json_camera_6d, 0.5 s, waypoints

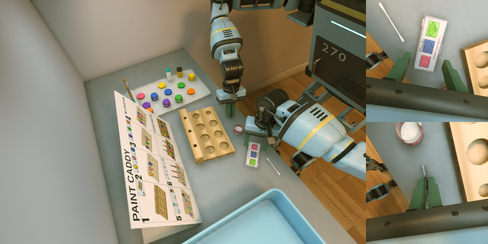R 211 -37 838, 13 78 61, -98 19 -4, 7. L 274 87 709, 5 69 72, -94 -21 26, 60. Base. Camera 683, -8 -59 -80
{"right": {"position": [0.211, -0.037, 0.838], "rotation": [0.150, 0.589, -0.794, -0.980, 0.195, -0.041], "gripper": 0.007}, "left": {"position": [0.274, 0.087, 0.709], "rotation": [-0.330, 0.690, -0.644, -0.943, -0.207, 0.261], "gripper": 0.060}, "base": [0.000, 0.000, 0.000]}

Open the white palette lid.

{"right": {"position": [0.211, -0.042, 0.832], "rotation": [0.150, 0.589, -0.794, -0.980, 0.194, -0.040], "gripper": 0.034}, "left": {"position": [0.282, 0.089, 0.702], "rotation": [-0.330, 0.690, -0.644, -0.943, -0.208, 0.260], "gripper": 0.060}, "base": [0.000, 0.000, 0.000]}
